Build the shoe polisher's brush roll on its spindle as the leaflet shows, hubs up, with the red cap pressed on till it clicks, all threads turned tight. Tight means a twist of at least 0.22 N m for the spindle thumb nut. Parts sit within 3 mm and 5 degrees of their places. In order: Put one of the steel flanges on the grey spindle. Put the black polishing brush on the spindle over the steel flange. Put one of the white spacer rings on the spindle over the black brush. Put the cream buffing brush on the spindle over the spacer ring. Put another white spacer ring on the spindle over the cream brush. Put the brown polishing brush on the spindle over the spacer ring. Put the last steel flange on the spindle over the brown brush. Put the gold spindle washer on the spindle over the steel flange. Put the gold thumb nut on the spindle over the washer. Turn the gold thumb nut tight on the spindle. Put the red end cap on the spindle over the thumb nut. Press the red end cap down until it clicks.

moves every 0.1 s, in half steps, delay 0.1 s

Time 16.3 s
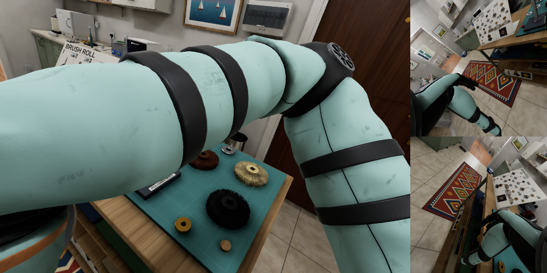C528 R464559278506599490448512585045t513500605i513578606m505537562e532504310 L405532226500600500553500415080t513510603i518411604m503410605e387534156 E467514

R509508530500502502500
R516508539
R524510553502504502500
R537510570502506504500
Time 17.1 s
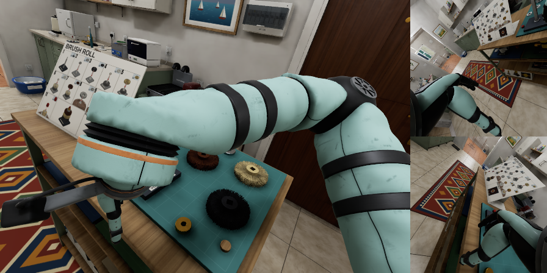C528 R474565303501599490453509588045t513500605i513578606m505537562e553513318 L405532226500600500553500415080t513510603i518411604m503410605e387534156 E467514

R566506585502510508500
R566506585502510508500
R568506583502510508500
R568506583500512508500
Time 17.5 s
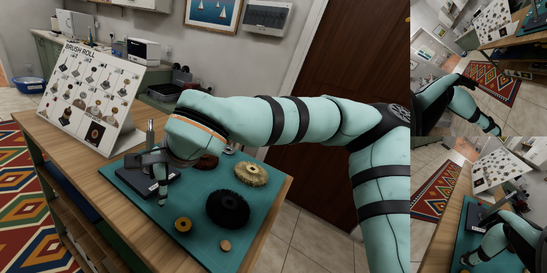C528 R487567323494599490459507591045t513500605i513578606m505537562e574519318 L405532225500600500553500415080t513510603i518411604m503410605e387534156 E467514

R568504583500512508500
R568506583502512508500
R568506581502512508500
R568506581502512508500
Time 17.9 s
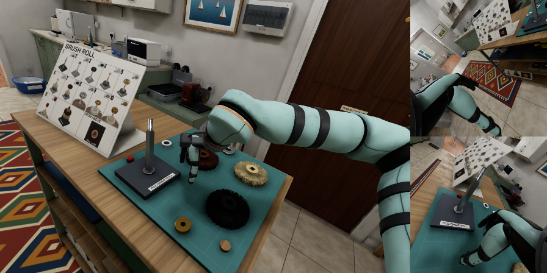C528 R500569343487599490467505594045t513500605i513578606m505537562e589525313 L405532226500600500553500415080t513510603i518411604m503410605e387534156 E467514

R568508581500514510500
R568508581500514510500
R568508581502514510500
R568510581502514510500
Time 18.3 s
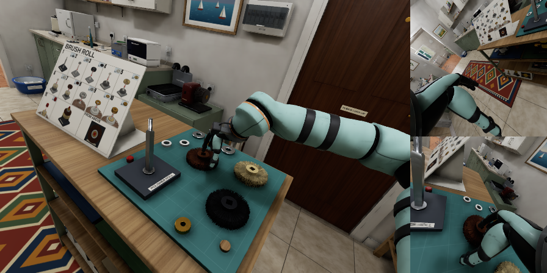C528 R514571362479597492476503597045t513500605i513578606m505537562e596528308 L405532226500600500553500415080t513510603i518411604m503410605e387534156 E467514

R566510581502514510500
R566512581503516512500
R564514581503516512500
R560514577502514510500e485510517
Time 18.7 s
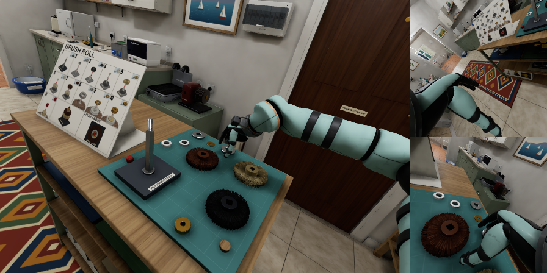C528 R528574381470595495486501599045t513500605i513578606m505537562e598530308 L405532226500600500553500415080t513510603i518411604m503410605e387534156 E467514

R553514570502514510500e483508517
R536510550502510508500
R521508533502508504500
R509504516
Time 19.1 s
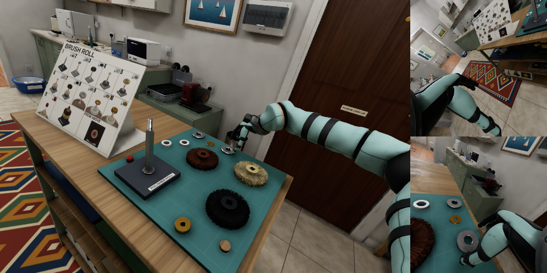C528 R538577396463593498495500600045t513500605i513578606m505537562e595532310 L405532226500600500553500415080t513510603i518411604m503410605e387534156 E467514

R502498502
R500496496500500500500
hold
R500496498
R498498498
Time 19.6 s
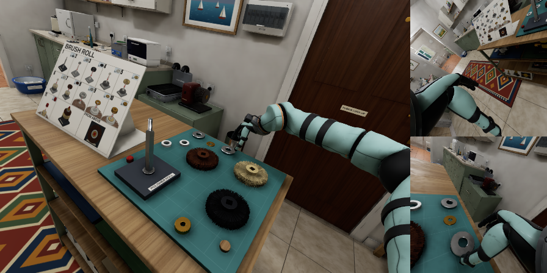C528 R540578399463593499497500600045t513500605i513578606m505537562e594533311 L405532225500600500553500415080t513510603i518411604m503410605e387534156 E467514

R492506494
R486516491
R484522493
R486524495
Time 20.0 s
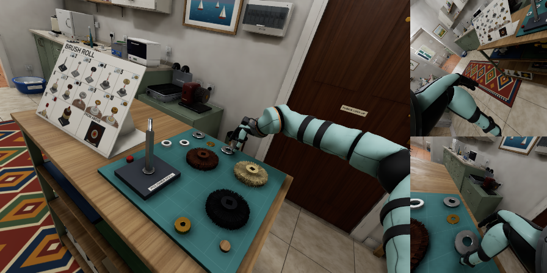C528 R537581398463593499497500600045t513500605i513578606m505537562e594533312 L405532226500600500553500415080t513510603i518411604m503410605e387534156 E467514

R490520496
R494512498
R498504498
hold
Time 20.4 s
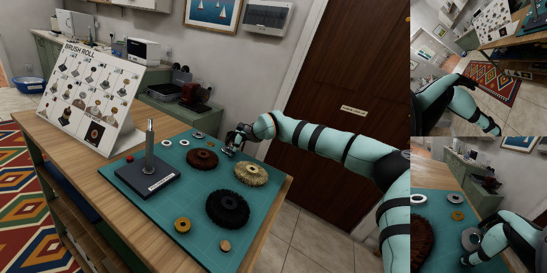C528 R535586398463593499497500600045t513500605i513578606m505537562e593535313 L405532225500600500553500415080t513510603i518411604m503410605e387534156 E467514

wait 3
R500496498
R498496496
hold
hold
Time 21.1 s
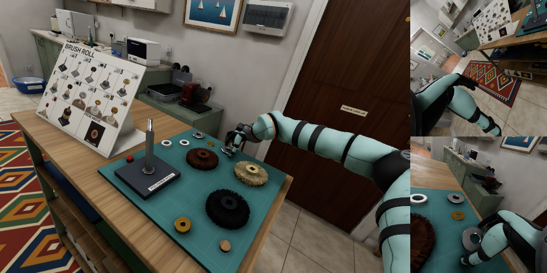C528 R535586397463593499497500600045t513500605i513578606m505537562e593535313 L405532225500600500553500415080t513510603i518411604m503410605e387534156 E467514

hold
Rt500504500i500496500
hold
Rt500504500i500496500
Rt500504500i500496500
Rt500504500i500496500
Ri500496500
Rt500503500i500496500
Rt500504500i500495500
Ri499500500
Rt500504500i500501500
Rt500506500i500494500m500500499
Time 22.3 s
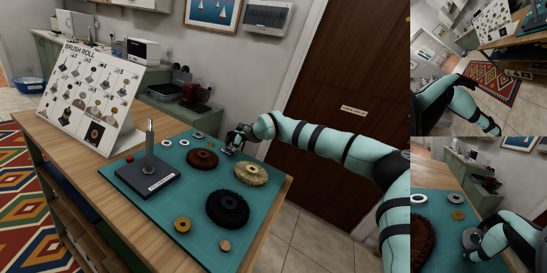C528 R535586397463593499497500600033t513508605i513570606m505537562e593535313 L405532226500600500553500415080t513510603i518411604m503410605e387534156 E467514

Rt500513499i501485498m500500497
Rt501519497i502479496
Rm500500497
R498490496t501521496i502480496m500500497
R494478490t501521497
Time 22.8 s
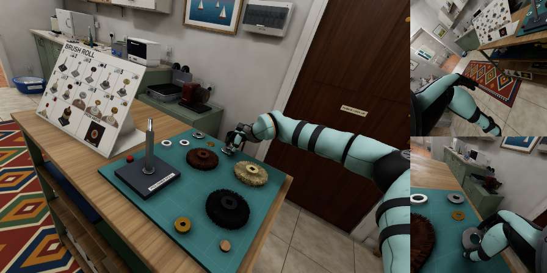C528 R535586397463593499497500600030t513509604i513567605m505537559e593535313 L405532226500600500553500415080t513510603i518411604m503410605e387534156 E467514

R481464479m500500497
R460456462
R446448448
R439440445m500500498
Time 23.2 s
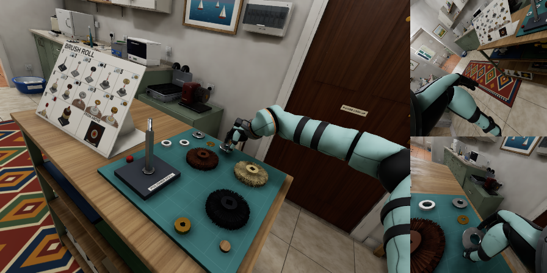C528 R531580393463593499497500600030t513509605i513567605m505537556e594532311 L405531225500600500553500415080t513510603i518411604m503410605e387534155 E467514

R436436447
R434436449
R434432453m500501498
R434430455e471478513
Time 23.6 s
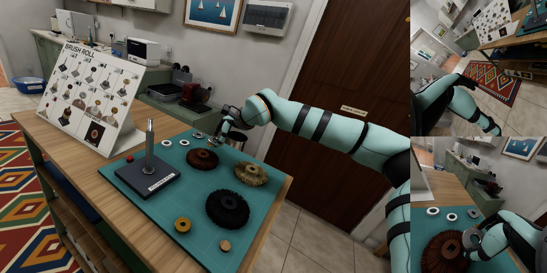C528 R517567381463593499497500600030t513509605i513567605m505537554e593529311 L405532226500600500553500415080t513510603i518411604m503410605e387534156 E467514

R432430457e461470516
R432430461
R430432461
R428436461
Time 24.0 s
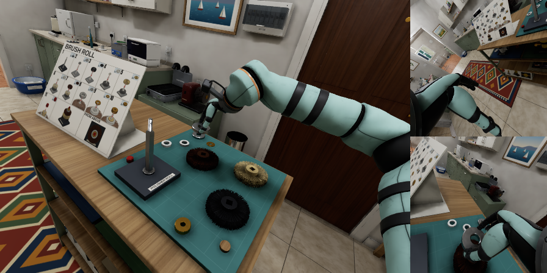C528 R503553371463593499497500600030t513509605i513567605m505538552e586523313 L405532226500600500553500415080t513510603i518411604m503410605e387534156 E467514

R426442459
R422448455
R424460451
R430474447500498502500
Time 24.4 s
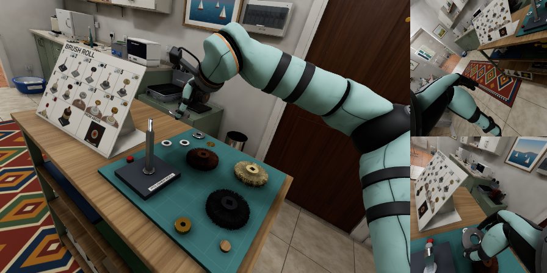C528 R486540362463593499497500600030t513509605i513567605m505538552e573517316 L405532226500600500553500415080t513510603i518411604m503410605e387534156 E467514

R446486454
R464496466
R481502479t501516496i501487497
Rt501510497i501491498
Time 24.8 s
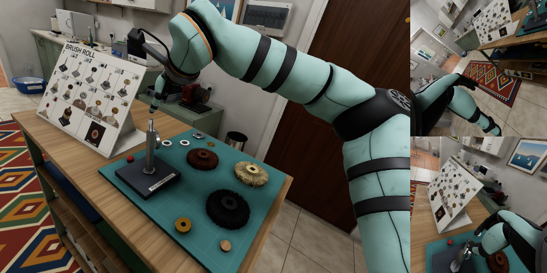C528 R474538352463593499497500600004t514527602i514549602m505538552e565513317 L405532226500600500553500415080t513510603i518411604m503410605e387534156 E467514

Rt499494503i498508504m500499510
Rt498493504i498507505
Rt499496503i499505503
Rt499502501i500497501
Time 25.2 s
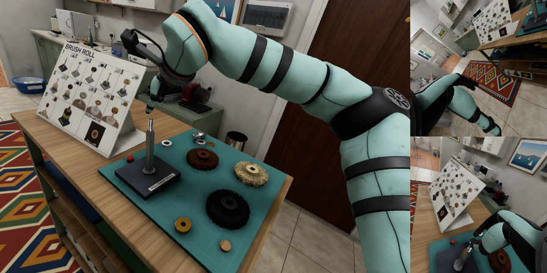C528 R473538351462593499496500600003t513528603i513551605m505536560e564513317 L405532226500600500553500415080t513510603i518411604m503410605e387534156 E467514

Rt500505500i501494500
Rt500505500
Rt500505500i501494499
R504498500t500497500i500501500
